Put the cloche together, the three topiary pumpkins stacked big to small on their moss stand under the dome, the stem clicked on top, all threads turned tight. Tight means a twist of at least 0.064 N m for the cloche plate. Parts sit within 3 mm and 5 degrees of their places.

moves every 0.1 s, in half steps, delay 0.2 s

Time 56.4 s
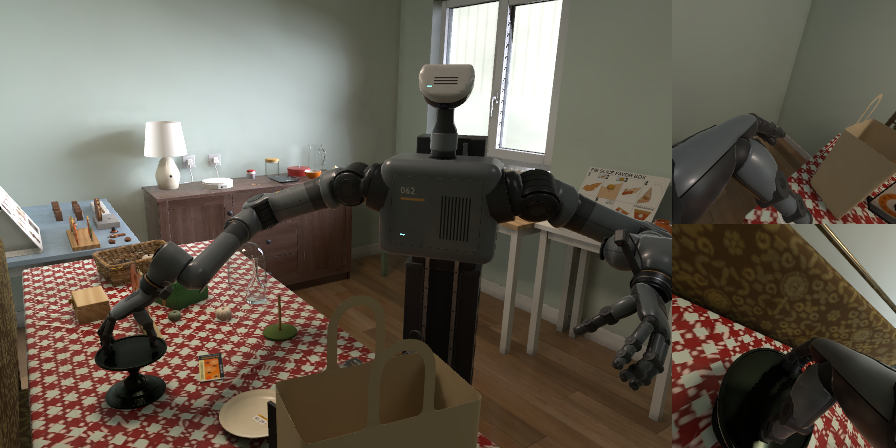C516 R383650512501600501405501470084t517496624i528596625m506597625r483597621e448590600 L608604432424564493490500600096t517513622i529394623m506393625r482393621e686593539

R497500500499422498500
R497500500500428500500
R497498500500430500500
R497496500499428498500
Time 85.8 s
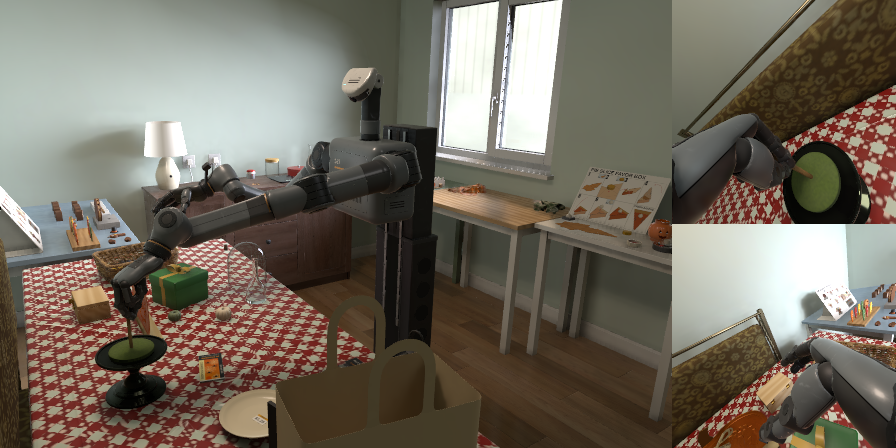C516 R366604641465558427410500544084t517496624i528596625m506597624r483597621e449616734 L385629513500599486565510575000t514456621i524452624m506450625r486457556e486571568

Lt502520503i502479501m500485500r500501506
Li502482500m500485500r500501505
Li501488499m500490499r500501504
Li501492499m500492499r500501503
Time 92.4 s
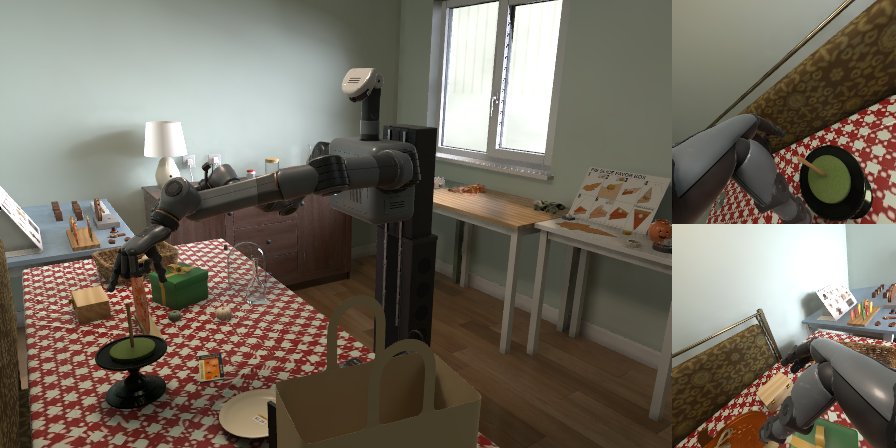C516 R365604641465558427410500544084t517496624i528596625m506597624r483597621e449616734 L390612516500599486565510575071t517512622i529394624m506455577r487460567e495557555

hold
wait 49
L516506516500494503500t500489502i500505502
L535512533499486508500i499511502
L557516549500480513500t500490501i499511501
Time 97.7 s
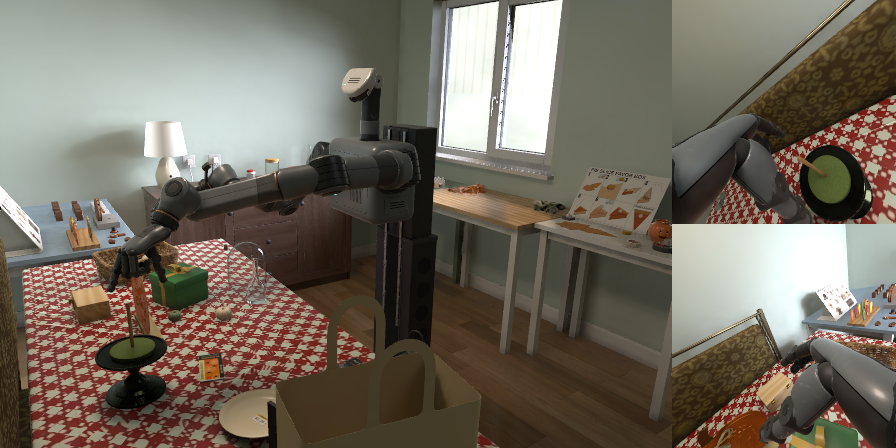C516 R365604641465558427410500544084t517496624i528596625m506597624r483597621e449616734 L390612516500599486565510575071t517513622i529394624m506456575r487460567e495557555

L571520560501476517500t500495500i499511500
L582524564501472520500t500496500i500502499e559492461
L588528559501470520500t500498500i500501500e558494467
L597532547501468517500t500493500i500505500m500500499r500500499e552506472
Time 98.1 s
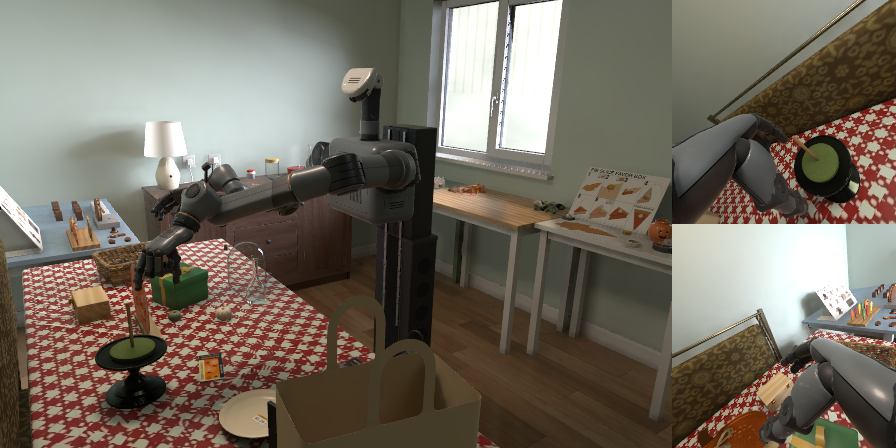C516 R366604641465558426410500543084t517496624i528596625m506597624r483597621e449616734 L400615526492599486553516583053t517501624i528407625m506456575r487460567e507555546

L602536535501468517500t500498500i500503500r500500499e552512475
L605536520501468520500t500494500i500506500e558514475
L606536508501470520500t499501500i500499500r500500501e562514477
L606536503501470517500m500500501r500500501
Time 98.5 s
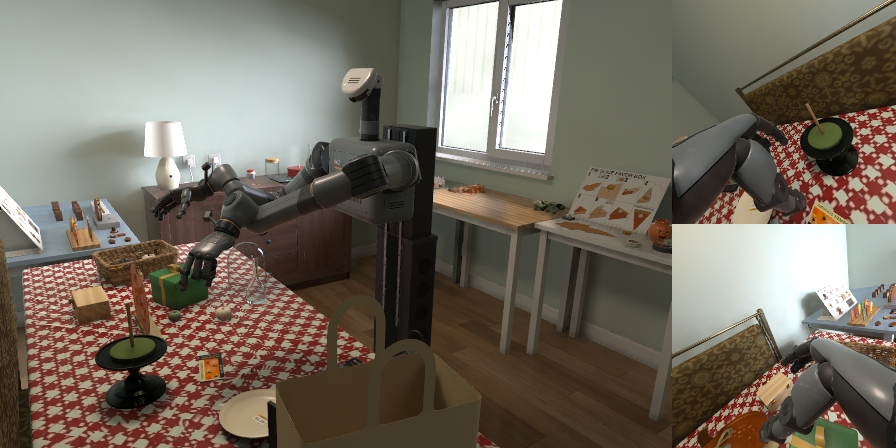C516 R365604641465558426410500543084t517496624i528596625m506597624r483597621e449616734 L420622536480596482529523593046t517496624i527411625m506456575r487460566e519555540

L607538500501470517500
L605538498501470517500
L605538498500470518500t500501500e556514490
L605536498500470518500
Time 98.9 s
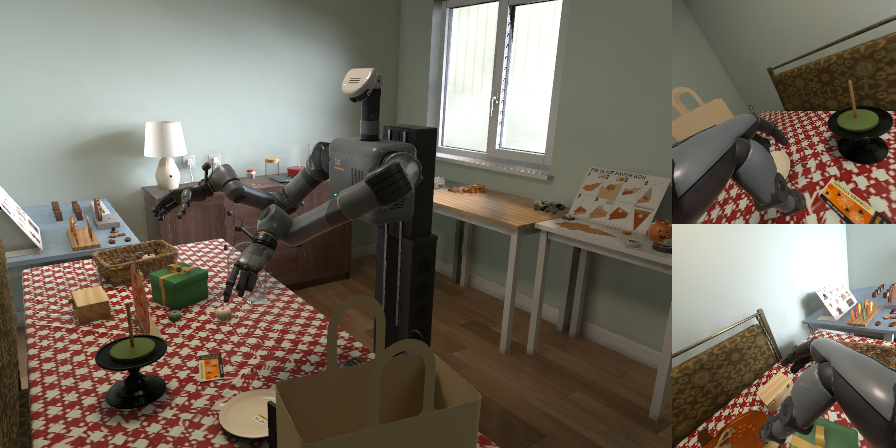C516 R366604641465558426410500543084t517496624i528596625m506597624r483597621e449616734 L443629538470593477504525597047t517497624i527411625m506456575r487460567e533559535

L604536500501470517500
L591534500500474516500
Re498500501 L575528500500478513500e557538502
L565524500500480513500e567564509
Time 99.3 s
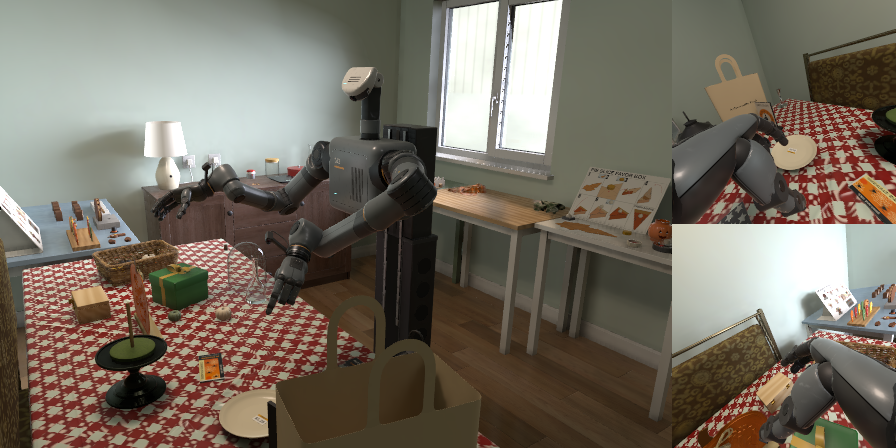C516 R366604641465558427410500544084t517496624i528596625m506597624r483597621e450615734 L465637537462588471479523595048t516497624i527411625m506456575r487460567e546563534

L567524499500480513500e579574517
L567524499500480513500e586572525
L568524498500480513500e588566534
L570524499500480513500e590566545
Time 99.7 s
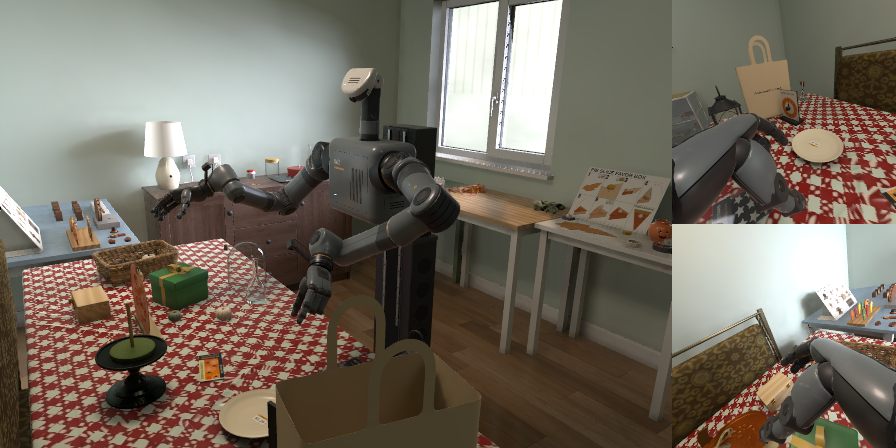C516 R365604641465558426410501543084t517496624i528596625m506597624r483597621e449616735 L481642537458584465463520591048t517497624i527411625m506456575r487460567e561574536

L572526500499480514500e594564557
L577528499499478514500e595558567
L583530496500476516500e600554586
L589532494498474517500e603550605
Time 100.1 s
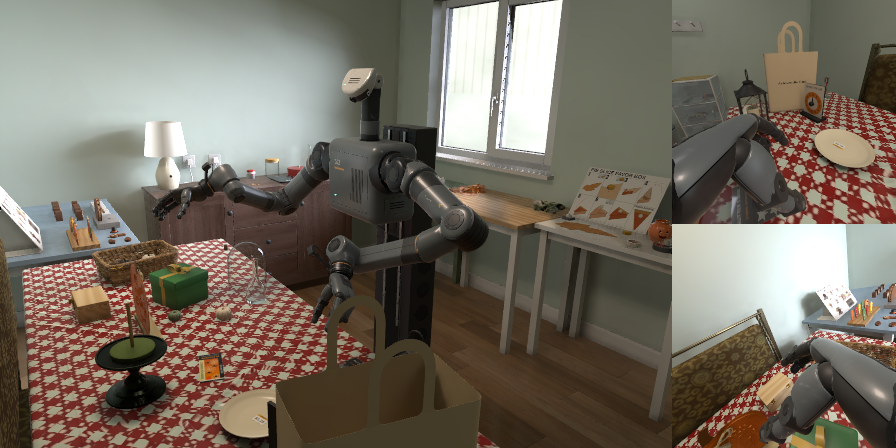C516 R365604641465558426410500543084t517496624i528596625m506597624r483597621e449616735 L496647537456580459448515584048t517497624i527411625m506456575r487460567e581588545

L594534482500470518500e597544622
L597536469498468520500e587538636
L594534453498468520500e566532635
L588532443498468520500e541532624
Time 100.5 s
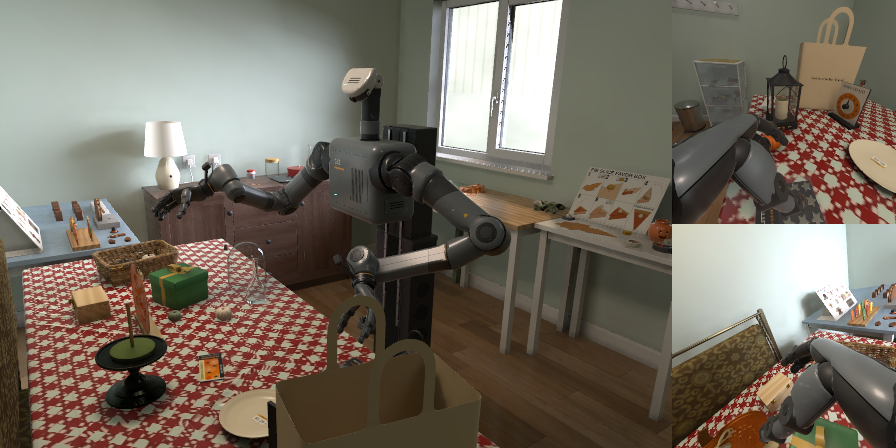C516 R366603641465558426410500543084t517496624i528596625m506597624r483597621e449615735 L514654535454574451432507573048t517497624i527411625m506456575r487460567e603598567

L577528439498470520500e519530601
L567526439498474517500e503530578
L550520451499480514500e493530558
L534516466501486510500e487530544
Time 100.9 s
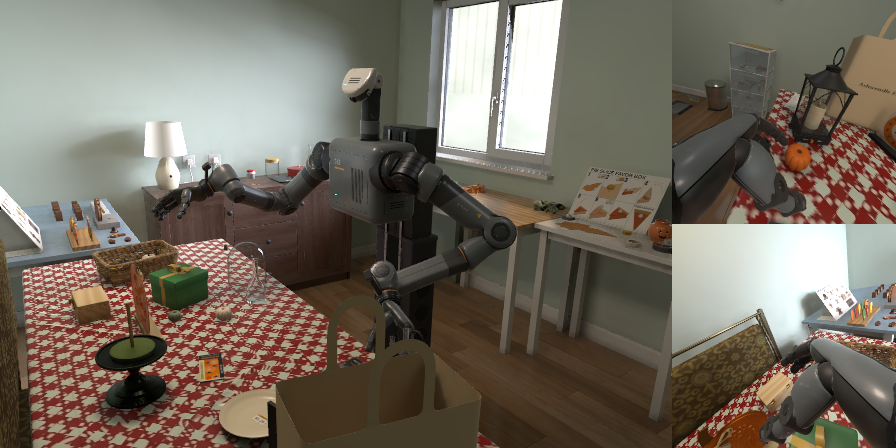C516 R366604641465558426410500543084t517496624i528596625m506597624r483597621e449615734 L534660522457567440417496555048t517497624i527411625m506456575r487460567e613604593

L517510483501492507500e489520527
L503504495500496503500
hold
hold
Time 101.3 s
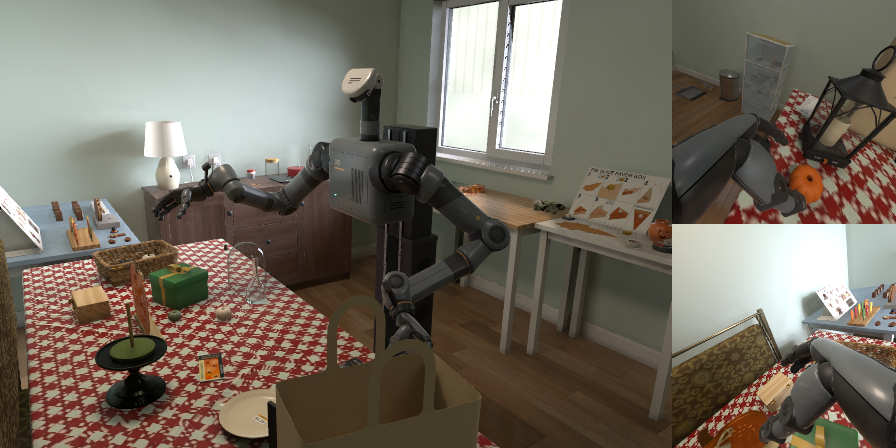C516 R366604641465558426410500543084t517496624i528596625m506597624r483597621e449616734 L542663514458564435412489546048t517497624i527410625m506456575r487460567e612610603

hold
hold
L491512492e484518506
L480526483499502498500e469538510
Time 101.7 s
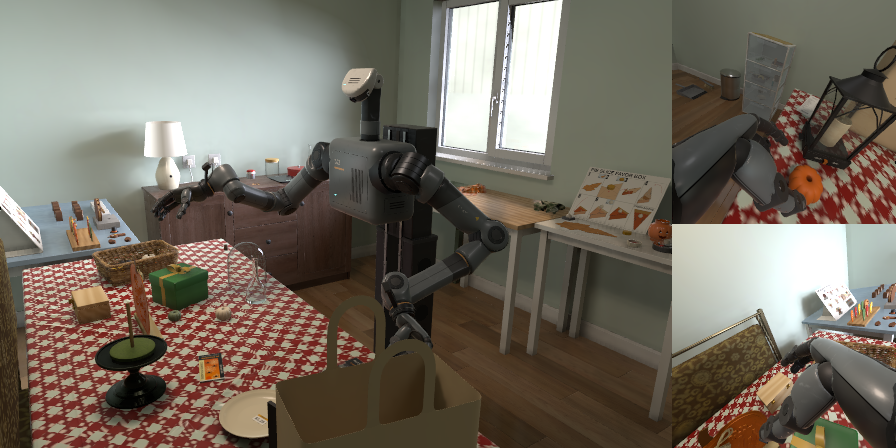C516 R366604641465558427410500544084t517496624i528596625m506597624r483597621e449616734 L542663514459564435411489545048t517497624i527410625m506456575r487460567e611610603

L478532480500504497500e462544511
L478532480e461540512
L482528481e460536515
L487524485e464532517
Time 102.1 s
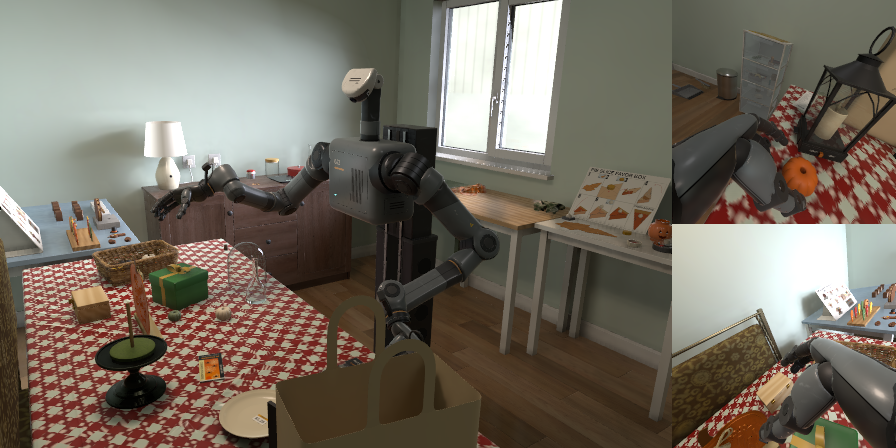C516 R366604641465558427410500544084t517496624i528596625m506597624r483597621e449616734 L539668511459564435412490546048t517497624i527410625m506456575r487460567e606617605

L490522485e471526512
L491518486e475518505
L494510492e486510502
hold
